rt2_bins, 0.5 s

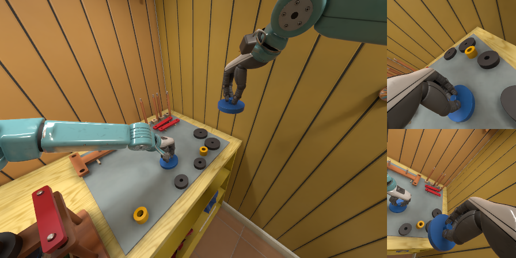R 543 -180 321, 0 0 -100, 98 21 0, 11, tips 15 32 124, 21 58 126, 4 57 125. L 589 42 39, 0 0 -100, -88 47 0, 11, tips 15 -32 124, 21 -59 125, 4 -58 125. Base. Head -8 36. Camera 189 -12 477, 80 -11 -59, -14 -99 0

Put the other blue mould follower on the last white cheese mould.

0 128 128 128 128 128 128 255 128 128 128 128 128 128 128 128 128 127 131 143 128 128 128 255 128 129 128 128 128 128 128 128 128 128 128 128 128 128
